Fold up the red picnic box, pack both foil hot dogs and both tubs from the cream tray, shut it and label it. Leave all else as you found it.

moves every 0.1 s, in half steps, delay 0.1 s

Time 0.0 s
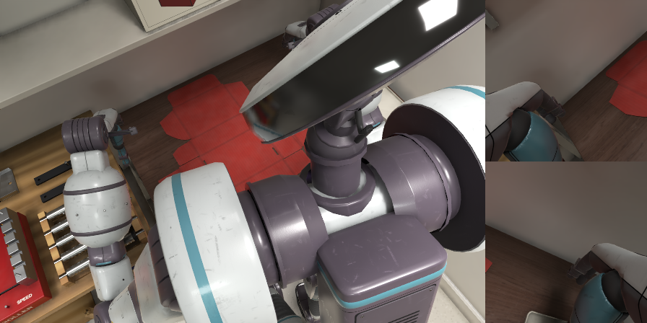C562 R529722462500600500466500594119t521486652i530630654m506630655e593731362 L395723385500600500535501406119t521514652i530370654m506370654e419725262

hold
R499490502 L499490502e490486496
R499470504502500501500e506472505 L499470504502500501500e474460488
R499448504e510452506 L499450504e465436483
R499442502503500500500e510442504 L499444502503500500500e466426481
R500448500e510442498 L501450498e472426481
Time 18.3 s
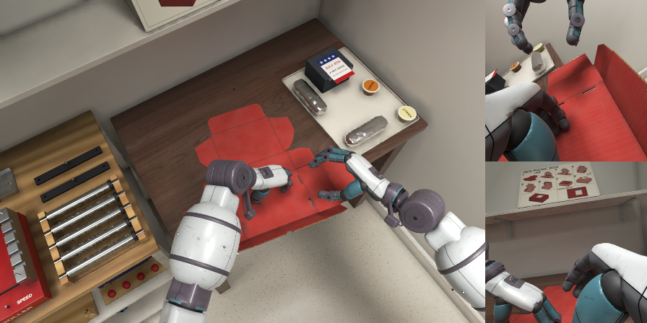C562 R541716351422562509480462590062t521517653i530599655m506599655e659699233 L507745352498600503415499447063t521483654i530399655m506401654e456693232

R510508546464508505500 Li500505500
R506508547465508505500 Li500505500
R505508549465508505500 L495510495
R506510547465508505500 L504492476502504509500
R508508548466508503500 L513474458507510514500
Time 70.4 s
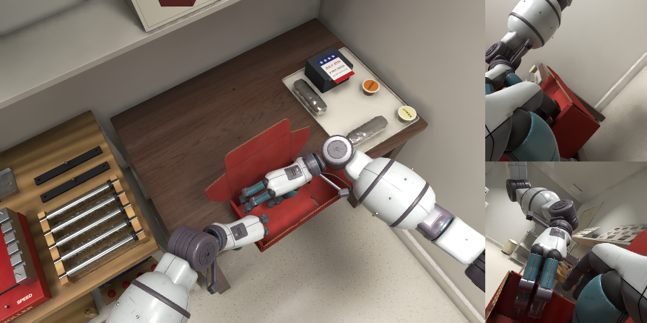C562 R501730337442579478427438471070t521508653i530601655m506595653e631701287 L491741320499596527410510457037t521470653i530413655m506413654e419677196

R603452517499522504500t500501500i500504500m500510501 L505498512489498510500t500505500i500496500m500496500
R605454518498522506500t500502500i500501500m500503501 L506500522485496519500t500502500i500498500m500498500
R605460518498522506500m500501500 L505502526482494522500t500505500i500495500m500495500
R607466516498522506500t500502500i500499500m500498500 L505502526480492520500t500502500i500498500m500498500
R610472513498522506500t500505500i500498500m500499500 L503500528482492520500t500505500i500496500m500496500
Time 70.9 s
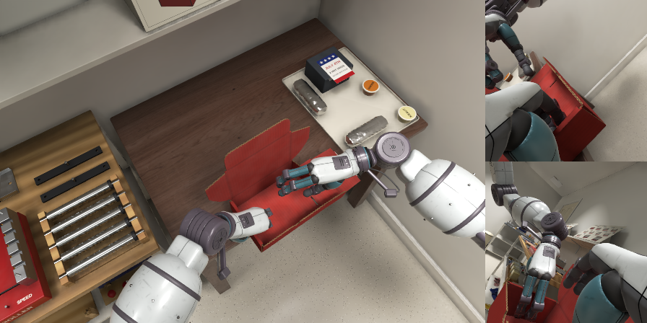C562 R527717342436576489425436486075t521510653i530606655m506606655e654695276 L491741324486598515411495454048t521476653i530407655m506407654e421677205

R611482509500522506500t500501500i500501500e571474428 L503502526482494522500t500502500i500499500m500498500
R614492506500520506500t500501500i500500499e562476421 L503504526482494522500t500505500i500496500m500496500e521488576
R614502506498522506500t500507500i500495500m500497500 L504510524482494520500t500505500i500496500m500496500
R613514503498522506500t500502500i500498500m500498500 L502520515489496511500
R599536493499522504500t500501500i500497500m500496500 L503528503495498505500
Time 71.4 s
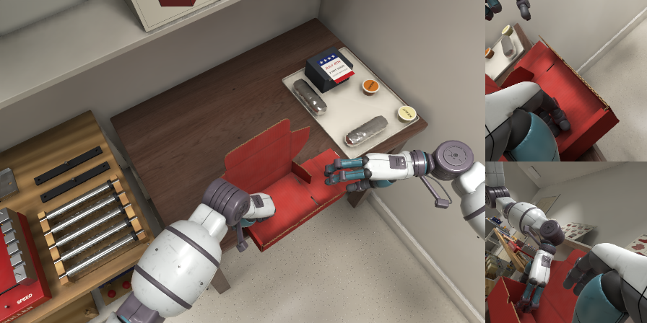C562 R556713345432573502427431501067t521516653i530602655m506603655e672689256 L491742330468595499417472451060t521482653i530402655m505402654e426675224

R563568482499522504500t500504500i500496500m500498500 L499520498i500498500
R518588470499522504500t500499500i500499500m500499500e468528411 Li500496500
R468582458499522504500t500501500i500499500m500499500e455534413 Li500494501
R443558458499520504500t500499500m500498500e454530425 Li501493501
R460530473499512502500i500499500e471518455 Li501492501
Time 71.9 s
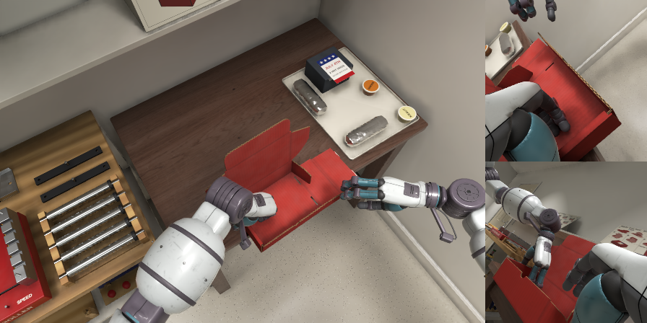C562 R563730338430570515432428515063t521517653i530600655m506601655e668693233 L492743330469595498417472451059t521483653i529406654m505401654e428676225

R486508492
Li501491501
Li501491502
R499500502 Li501490502
Li501489502
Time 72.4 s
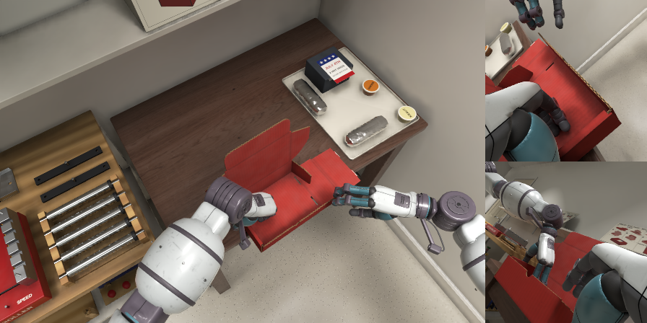C562 R560732336430569518433428518062t521517653i530599655m506599655e664696227 L492743330469595498417472451060t521483653i530405654m505401654e428676225

Li501488501
Li501487501
R499500504 L497518497
Li501486501
hold
Li502485500
R493502511500498500500 Li502485500
R482502522500492500500 Li502484500
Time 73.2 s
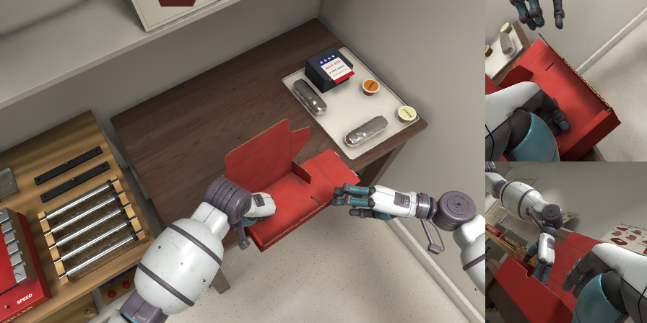C562 R559732336430569518433428518062t521517653i530599655m506599655e664696227 L492742330469595498417473451060t521483653i530404655m505401654e428676225

R475500531500490500500
R475500533500490500500
R473500538500488500500 Li501484500
R471498552501484498500
R463496554501478498500 Li501483500
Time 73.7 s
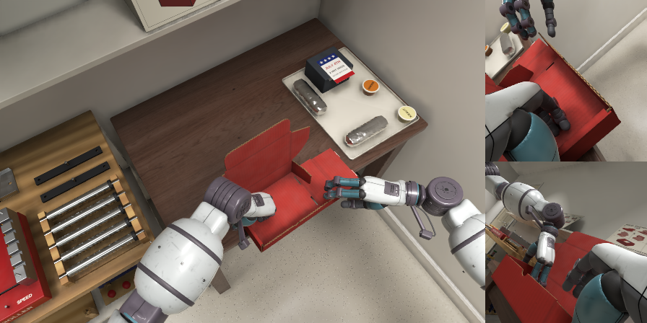C562 R554732343429569512432428511062t521517653i530599655m506599655e661698240 L491742330469595498417472451061t521483653i530403654m505401654e428676225

R452496547498472499500
R442498530498468499500e470498606
R436498514500468500500t498501500 Li501483500
R437498496500468500500 Li501482500
R439500480500470500500
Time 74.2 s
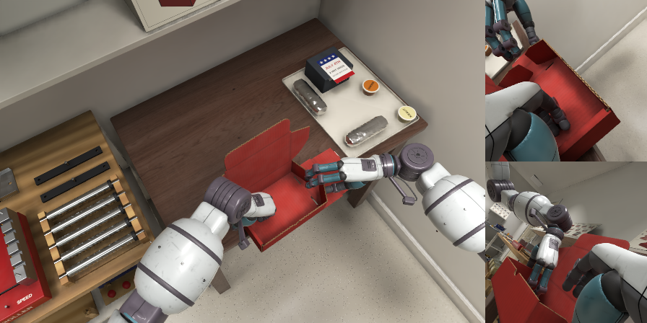C562 R541732351428569494431428494063t522516653i530599655m506599655e653699266 L491742330469595498417472451061t521483653i530403654m505401654e428675225

R449500466501470498500t499502500
R459502454500470500500t500502500
R475502448500472500500 Li501481500
R486504444498474499500t501502500
R494502459498482499500
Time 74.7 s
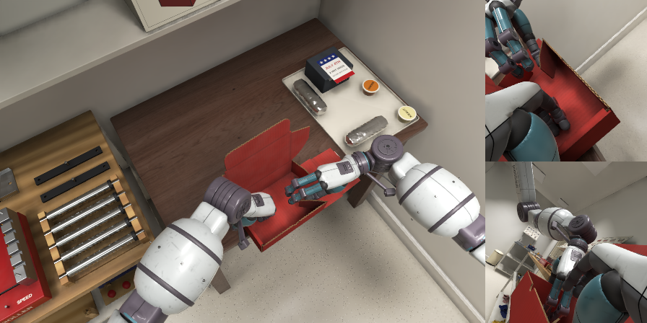C562 R529732340433570475435428475063t520516653i530599655m506599655e646700276 L491742330469595498417472451061t521483653i530402654m505401654e428675225

hold
R508498523498508499500t502501500 Li501481500
R520496557498522499500e513494499 Li501480500
R534494575500528500500e519492497
R542494575500530500500
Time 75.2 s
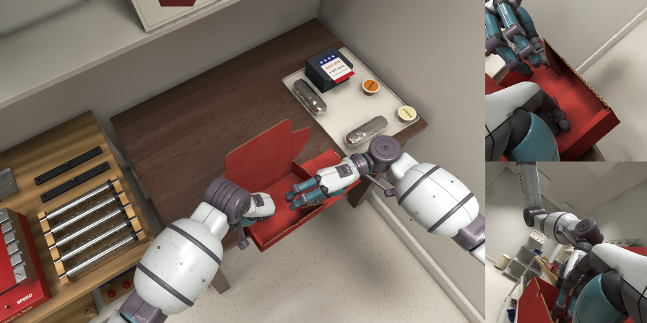C562 R530731340433570474435428475061t521518653i530599655m506599655e646699277 L491742330469595498417472451061t521483653i530402654m505401654e428675225

R555494564500528500500t500499500
R568492549500526500500 Li501480500
R582498532501522504500
R594508519500516508500
R600514512500512508500e535492462
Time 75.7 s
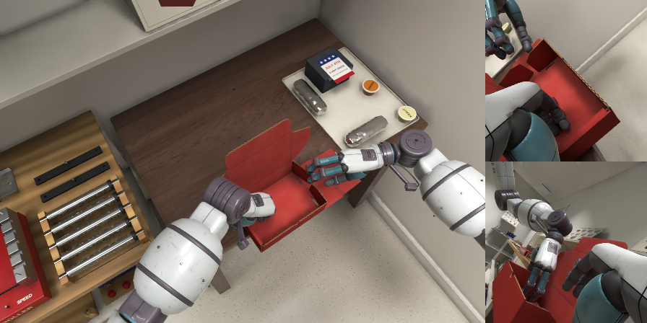C562 R546729355428569490432428491062t522517653i530599655m506599655e654697271 L491742330469595498417472451062t521483653i530401655m505401654e428675225

R598514512500510508500e534490468
R598518512499510510500e525492469
R598522512499510510500
R592532510500508508500 Li501479499
R587548509500508508500
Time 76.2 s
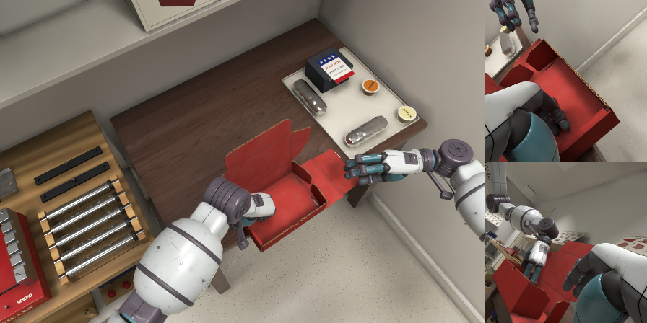C562 R572732358422562498438422498062t522517653i530599655m506599655e661695262 L491742330469595498417472451062t521483653i530401655m505401654e428675225

R574564511499510510500
R560580510499510510500e478512506
R539592510500508508500e468516520
R522600512500508506500e455520529
R499604512498510508500e441524536 Li500479499
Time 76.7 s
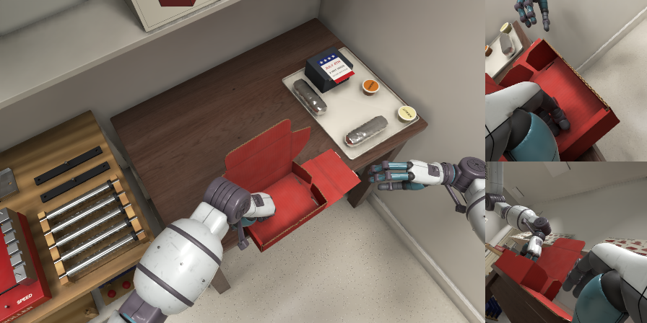C562 R590748361417555505445416502062t522517653i530599655m506599655e657698262 L491742330469595498417472451062t521483653i530401655m505401654e428675225

R479598515498510508500
R476570512499506504500
R486534507
hold
hold
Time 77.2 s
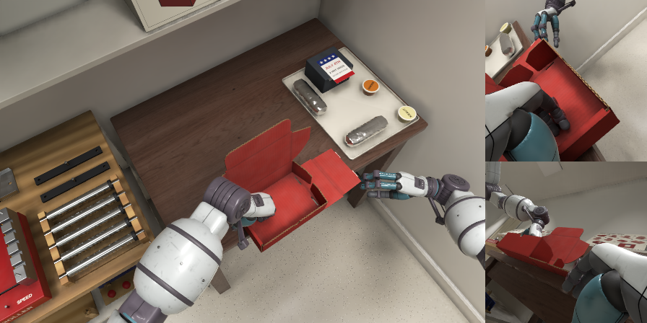C562 R588768363414549510451413506062t522517653i530599655m506599655e643703271 L491742330469595498417472451062t521483653i530401655m505401654e428675225

hold
hold
R499504502 Li501479499
R501506502
hold
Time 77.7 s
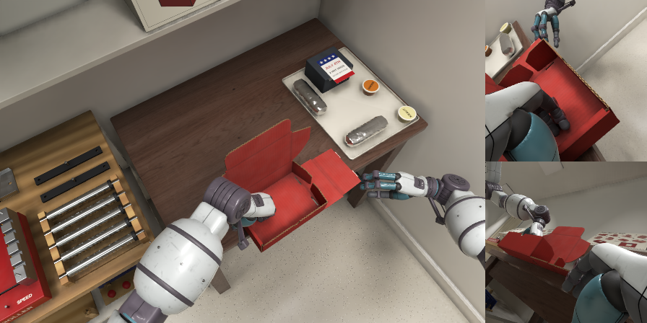C562 R588768363414550510450414506062t522517653i530599655m506599655e644702270 L491742330469595498417472451062t521483653i530401655m505401654e428675225

hold
R481502495500502500500
R464502488
R455504484
R462496486
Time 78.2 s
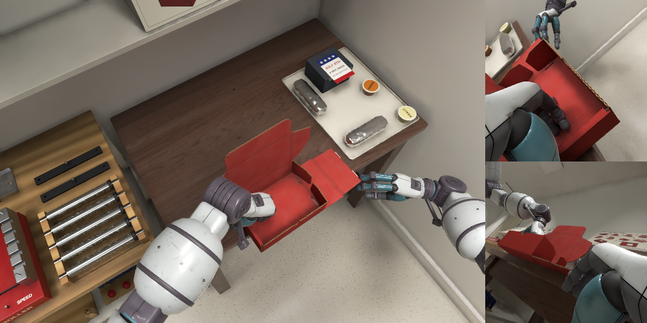C562 R584768362414550511450414506062t522517653i530599655m506599655e642704268 L491742330469595498417472451062t521483653i530401654m505401654e428675225

R479468492499500498500e519500466
R498436501500500494500e543490462
R501418504499498487500e559480464
R496418499498496483500e564474470
R484418498497494481500e561472479
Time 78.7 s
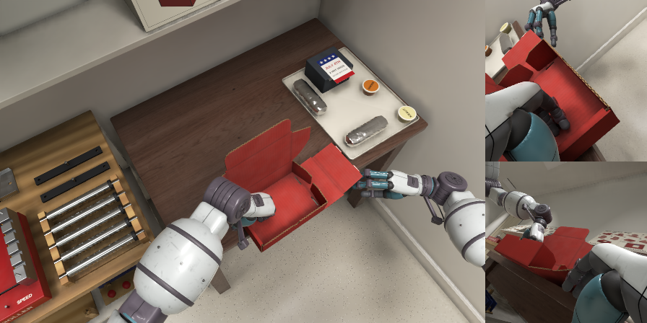C562 R579757360417555510445417507062t522517653i530599655m506599655e649703259 L491742330469595498417472451062t521483653i530401654m505401654e428675225

R472422497499494481500e553472489 Li501478500
R456430494500494485500e538476498
R446440494498494491500e523484506
R436452491498494493500e510492511 Li502482499
R430462490499494496500i500502500e501498513
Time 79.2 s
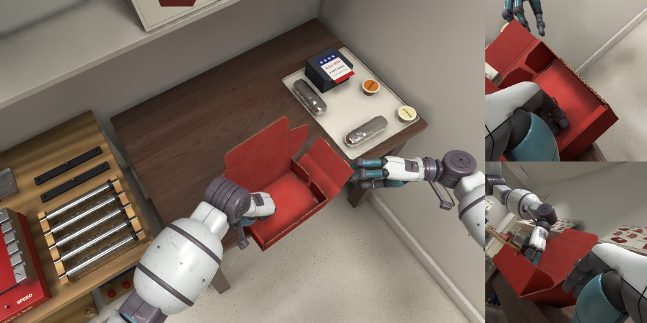C562 R571738358426568505433426504061t522517653i530598655m506599655e662696257 L491742330469595498417473451064t521483653i529397656m505401654e428675225

R426466484501494498500e495502511 Li503484498
R427474478501492496500 Li502486498
R434480484502486494500 Li502486499
R439484494502478494500i501502500 Li502487500
R440492499500472494500 Li502488500
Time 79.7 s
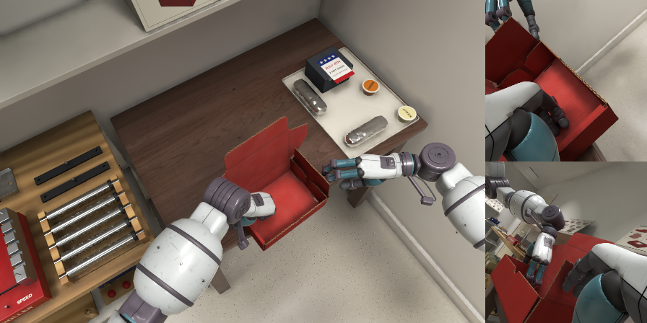C562 R553729353430572499428430499061t522517653i530598654m506599655e661695262 L491742330470595499417473451064t521484653i529397654m505401654e428676225

R440498499502472492500i500501500 Li502489500
R451500499505478489500t500501500m500499500 Li503489500
R467500499506488487500t500502500i500499501m500498500 Li502490501
R482498499505494489500t500501500i500500501m500499500 Li502491501
R490498499t500509499i500495499m500497499
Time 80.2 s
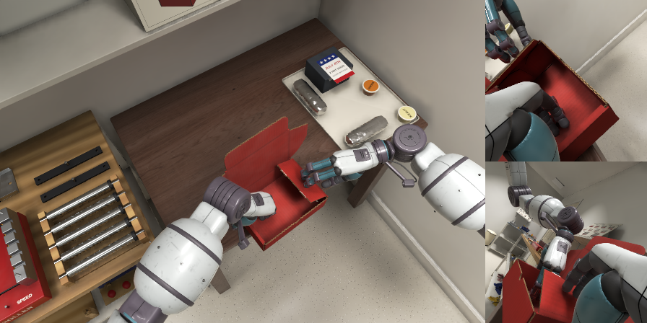C562 R540728352438577488425436482060t522518653i530597654m506598655e656694278 L492742330470595499417473451064t521484653i530397654m505401654e428676225

R492500498501498496500t501521497i500487498m500493499 Li502492501
R490500499501498496500t501525495i500484497m500491498
R490498499501498496500t502524494i500483497m500491498 Li502492500
R486498498501498496500t502519496i500489498m500492499 Li502492500
R483504495505494491500t503511498i500497500m500496500e502488523 Li502492500
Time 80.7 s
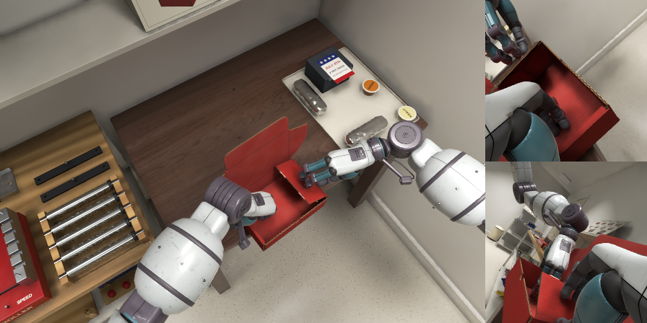C562 R539727352442580488422440479030t520535651i529581652m506588652e656692280 L492742331470595499417473451063t521484653i530400655m505401654e428676225

R481508495508490486500t502505499i500502501m500500501
R479514494511484480500t502500500i500505502m500503501
R477522494514482477500t501495501i500508502m500503501
R477528494517480476500t500487503i500513503m500506502 Li501487501
R475536493517480474500t499489503i501509502m500502501
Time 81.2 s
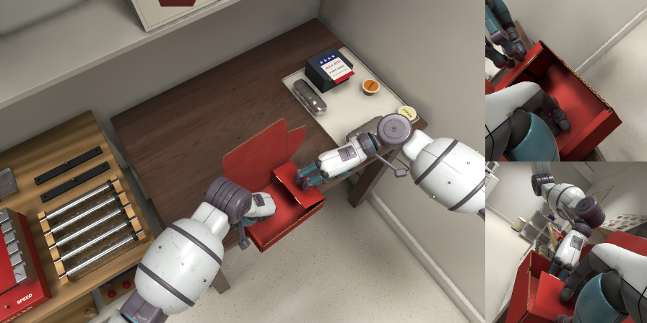C562 R536728351455589491417455466026t522537650i529581653m506587653e657687290 L492742330469595498418472451061t521484653i530403654m505401654e428676225

R476544496517480476500t499484503i501510501m500504500
R478550498518480478500t498483504i501505500m500501500 Li502486500
R481556501516484479500t497480504i500505500m500501500
R488526507517490482500t500497501i500499500m500499500 Li502485500
R497512503515496483500t501509499i500497500 Li502484501
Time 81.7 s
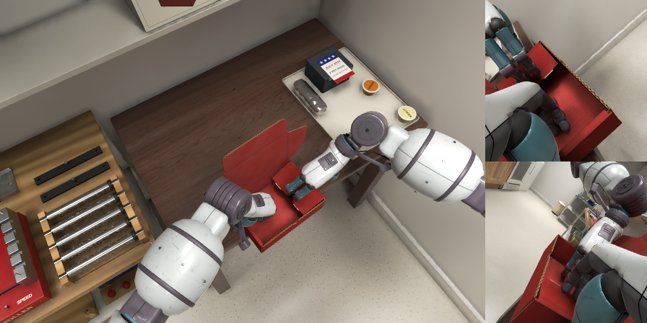C562 R533736350478598501418482446052t521520654i530594655m506592654e652684300 L492743330470595498417473451061t521484653i530404654m505401654e428676225

R502514501510498484500t501513499i500496500
R503516503507500488500t501510499
R503516505505500491500i500497500m500498500 Li501485500
R503516503503500495500i500496499m500497499
R503514503503500495500t500504499i500496499m500497499
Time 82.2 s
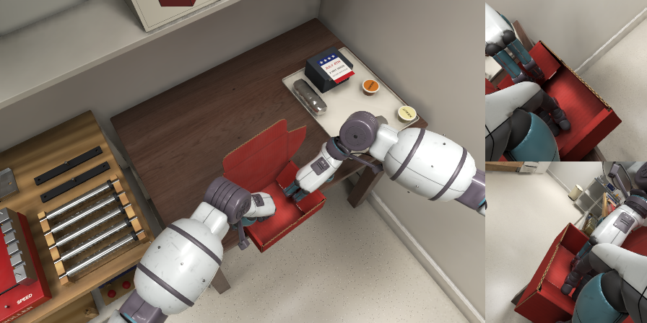C562 R533739351490599510418497444042t521529653i530591655m506591654e650682304 L491742330469595498417472451061t521484653i530402655m505401654e428676225

R505512503503500495500m500497500 Li500484500
R505512505503500495500
R505512505t500502500
R505510503503500495500t500503500 Li501484500
R509512498506500493500i500498500 Li501483500
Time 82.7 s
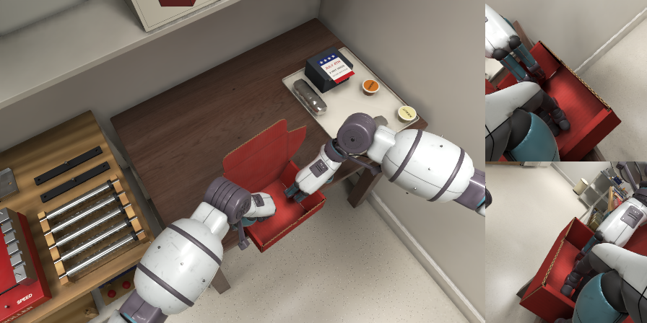C562 R535741352494599513418502443035t522532652i530588654m506587654e650682304 L491742330469595498417472451061t521484653i530402655m505401654e428676225

R511518490508500492500t500502500m500499500
R514520487511500490500t500502500m500498500
R514518487511500490500i500498500
Rt500502500i500497500
R504506499502498499500m500498500 Li501482499
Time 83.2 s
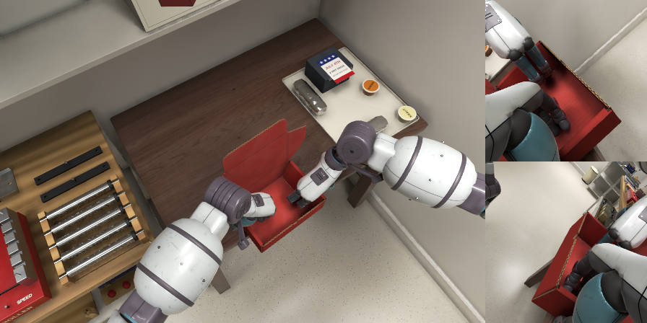C562 R538745350501598521418513444031t522536652i530587654m505586654e653681303 L491742330469595498417472451062t521484653i530402655m505401654e428676225

Ri500497500
R501504502t500501500
Ri500497500m500498500
R499502502t500503500i500497500m500498500 L499502502500500500500i500485500
Rt500504499i500496499m500497499
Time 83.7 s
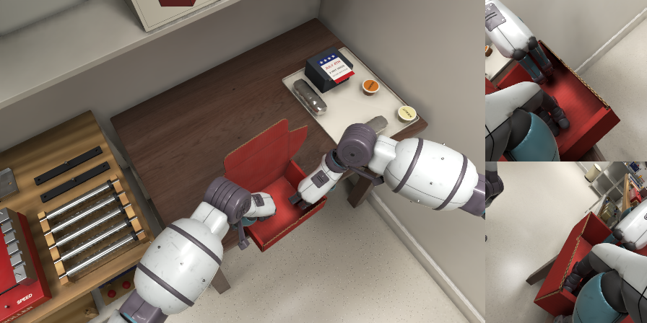C562 R538745350501597522418514444028t522537653i530585654m505585654e653681303 L492742330469595498417472451063t521484653i530399654m505401654e428676225

Rt500506498i500495499 Li500490500
Rt500508498i500495499m500497499 Li500497500
Rt500509498i500495499 Li500500501
Ri500494499 Li500503501
Rt501510498m501497500 Li500504500
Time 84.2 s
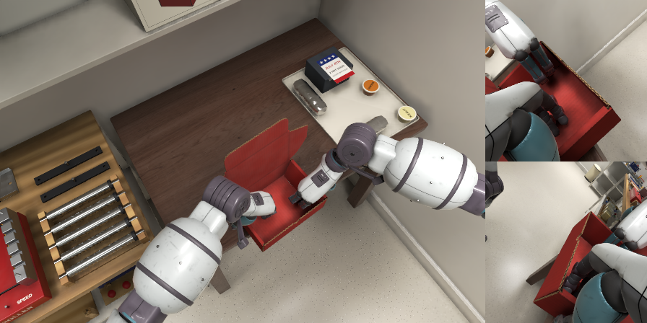C562 R538745350501597522419514444026t522537652i530584654m505583654e653681303 L492742330470595499417473451068t521484653i530390655m505401654e427675225

R501502498i500493498 Li500506500
R501504496t501512497i500492498m500496499 Li501507500
R501504496t501513497i500491498m500495499 Li501507500
Rt501513496 Li500507500
Rt501514496i499490498m500495499 Li500505500
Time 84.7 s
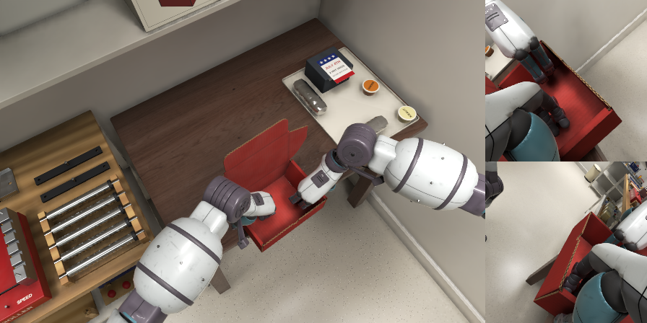C562 R538745350501597522418514444023t522539653i530583654m506582654e654681303 L491742330470595498417473451063t521484653i530398655m505401654e427676225

Rt501516495 Li500504500
Rt501517495i500489497m500494498
Rt501518495i500488497
Rt501519494
Rt501520494i500487497m501493498 Li499500500
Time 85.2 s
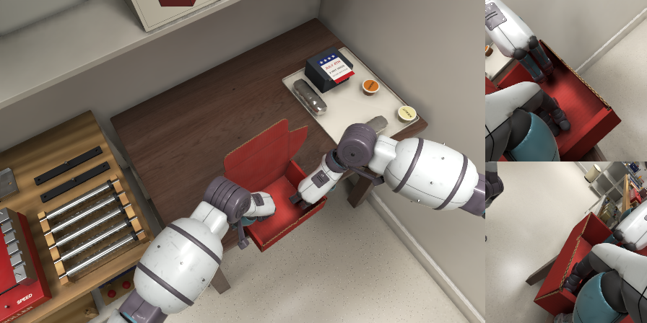C562 R538745350501598522419514444022t522539653i530582654m505581654e654681302 L491742330469595498417472451061t521484653i530403655m505401654e428676225

Rt502520493i500487496 Li500499500
Rt502521493i500487496m500493498 Li500498500
Rt501520493i499486496m500493498
Li500497499
Rt501516494i499488496m500494498
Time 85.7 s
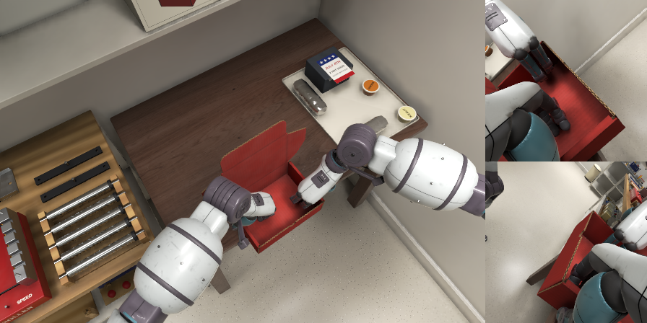C562 R538745350501598522419514444005t523550650i530575653m506576653e654681302 L491742330469595498417472451061t521484653i530403655m505401654e428676225

Rt501515494i500488496m500494498 Lt501499500i500498500
Rt502517494i500487496
Rt502518494i500486496m501493498 Lt501499501
Rt502520492i500486495
Rt502521491i500484494m500491497 Lt500498500
Rt502523491i500483494 Lt500498500
Lt500498500
Rt502525490i499482493m501490496 Lt500498500
Rt502526488i499481492m501489495
hold
R500502500499500504500t503528488i499479492m501488495 L502486501i500499501
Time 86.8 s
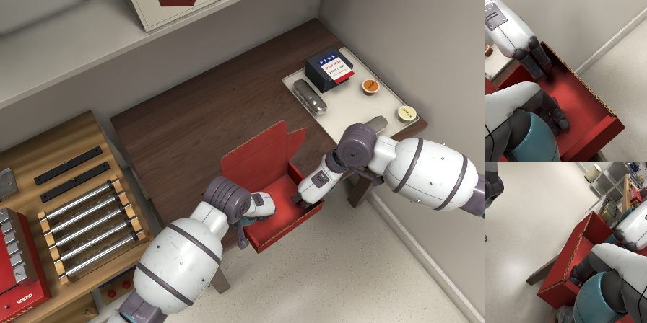C562 R538745349501598522419514444004t522550651i530574654m506574654e654681302 L491742330469595498417473451062t521483653i530401654m505401654e427676225

R499500502493498517500 L502446501
R499500504490498528500t503529486i499479491 L499408502
R498500506489498532500 L498392501i500501499
R495500509490498528500 L502410509501498496500t500500499i500500499m500498500
R487498519496500515500t502528487m500486493 L506450533507498483500t500502500
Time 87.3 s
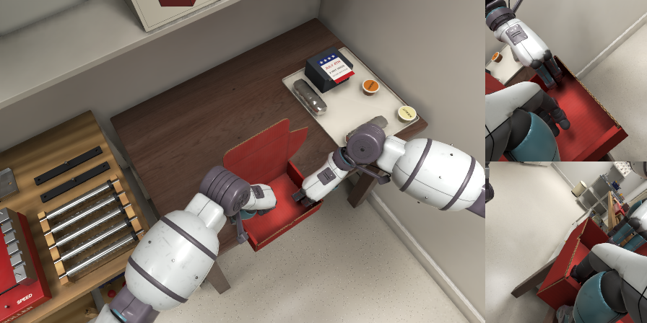C562 R537745350485598516418497442003t523551651i531574654m507574654e657682299 L491726330469595499417473451061t522482653i530400655m505401654e424671227

R483502526499502504500 L511488553512496470500t500503500i500498500m500498500
R477500531500504500500 L511504561516494465500
R479498532500504500500t503526488i498477490 L512504563518494465500t500502500i500498500m500498500
R482500530500504500500 L513504561518494465500t500502500
R482500530 L513504559518494465500t500502500i500498500m500498500
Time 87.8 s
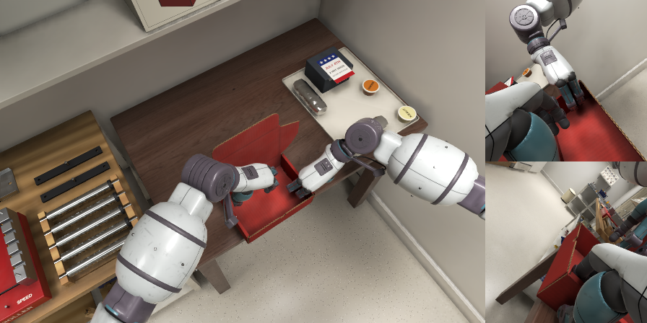C562 R532745356479597514418490444003t522551650i530574654m506575655e652684300 L495720343493599509416498446066t521485653i530399654m505399654e426674227

R480500528501504502500 L513506561519494466500t500502500
R479498532501504502500 L513508561519494466500t500502500i500498500m500498500
R480502530500504500500 L517510560519494466500t500502500
R483500526 L520514557519494466500t500502500i500498500m500498500
R492500514 L525518554519494466500
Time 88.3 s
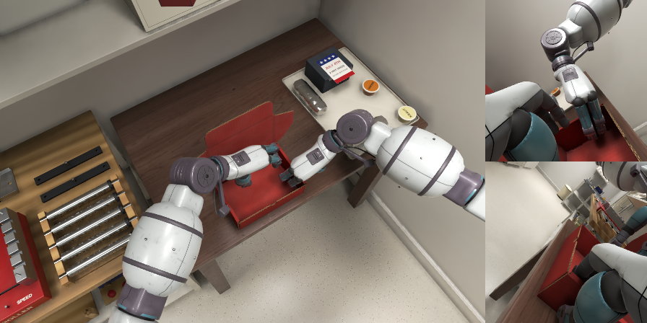C562 R527745365478597514416489446003t522551650i529574654m506575655e644685304 L500721360522594524423532445071t521488653i530396654m505396654e436682227

Rm501485492 L529526547517494467500t500502500i500498500m500498500
L537534541517494467500
L534534528516494471500
L521522514510494484500
Rt503525489
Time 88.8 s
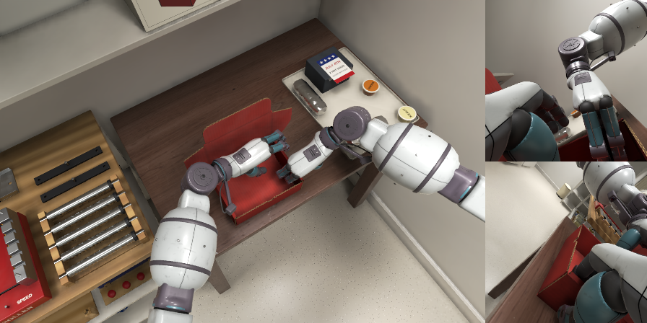C562 R526745366479597515416490447003t522551650i529574654m506574654e642685305 L509727372548579538439561449075t521490653i530394654m505394654e455694230

hold
hold
hold
hold
R501498498
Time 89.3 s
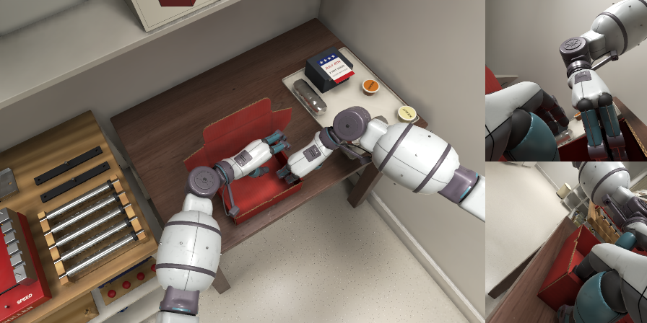C562 R526745366479597515416490447003t522551651i529574654m506574654e642685305 L510728373548578541441563449076t521490653i530394654m505394654e457695229

R501496496m501484491
hold
hold
hold
L495512503500504500500
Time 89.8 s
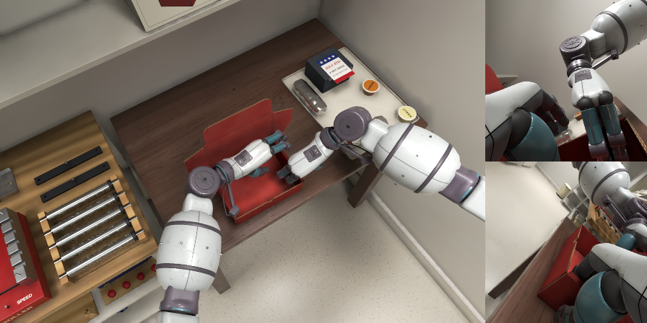C562 R526744366479597515416490447003t522551651i529574654m507574654e643685305 L510728373548578541441563449076t521490653i530394654m505394654e457695229

L491522504500506500500
L491526504e503494513
L494526500500502500500e502496509
L494528498500502500500e507500506
L497530497
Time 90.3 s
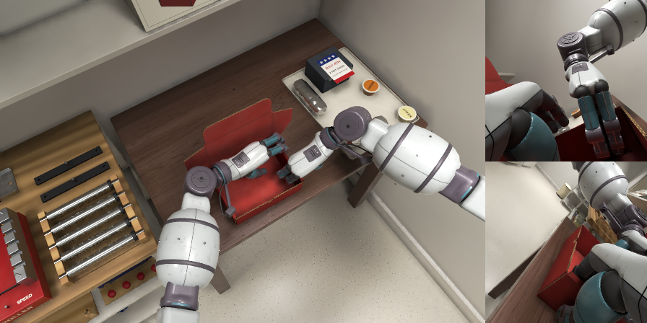C562 R526744366479597515416490447003t522551651i529574654m507574654e643685305 L508733373549578539440563451076t521490653i530394654m505394654e458694231

L496520499
Lm501502500
Rt502525489m500484491 Li500502500
Lm501504500
Rt502519492i500483493m500488493 Lt500501500m500503500
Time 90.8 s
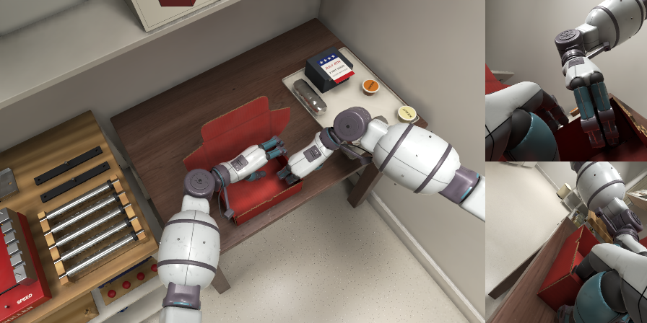C562 R526745366479597515416490447003t522551651i529574654m507574654e643685305 L508736373550577539440564452078t521490653i530392654m506391654e460695232

Rt501507498i500494498m500496498
Rt500499500i500501500m501500500 Lt500501500i499502501
Rm500501500 Lm501504501
hold
Rt500500499i500501500m500501500 L500504500i500503500
Rt500498500i500503500m500503500 Lm500504500
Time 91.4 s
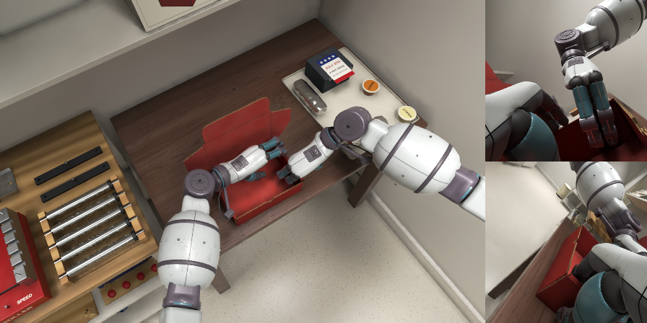C562 R526744366479597515416490447007t522548651i530576654m507576654e643685305 L508736373550577539440564452078t521491653i529392655m506392655e460695232

Rt499490501i500507500m500507500
Rt499486502i500508500m500507500
Ri500505500m499504500 Lm500504499
Ri500501500
Ri500499500
